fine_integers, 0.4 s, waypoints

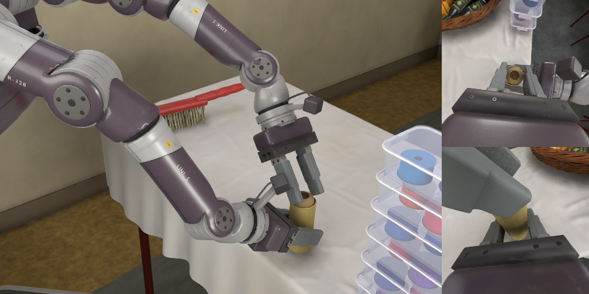R 694 -91 37, 69 55 -47, 63 -78 0, 48. L 689 -100 124, 42 -49 -76, -75 -66 1, 36. Camera 647 -868 684, -11 84 -53, 99 13 0
69377,-9108,3743,-22981,-8079,-13756,4752,68933,-9951,12378,24605,-11132,8947,3600

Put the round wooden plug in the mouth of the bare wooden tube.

69397,-9065,3715,-22979,-8082,-13750,4500,68976,-9919,12102,24613,-11120,8945,4300
